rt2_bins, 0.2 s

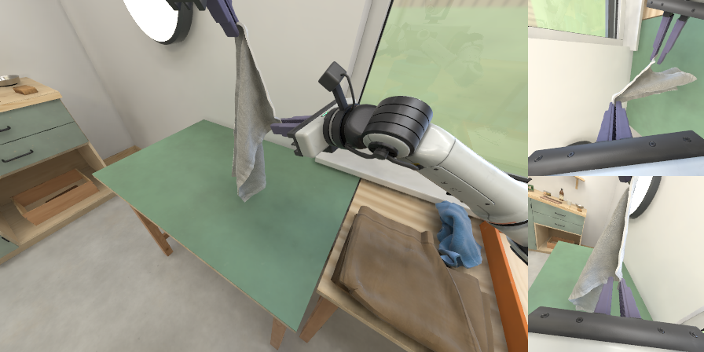R 579 -38 318, 78 50 -38, 60 -76 24, 14. L 608 62 507, 76 -21 -62, -60 16 -79, 3. Base. Head 0 41. Camera 154 0 531, 75 0 -66, 0 -100 0

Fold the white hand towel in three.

0 128 129 129 128 128 128 227 128 128 128 128 128 128 255 128 128 128 128 128
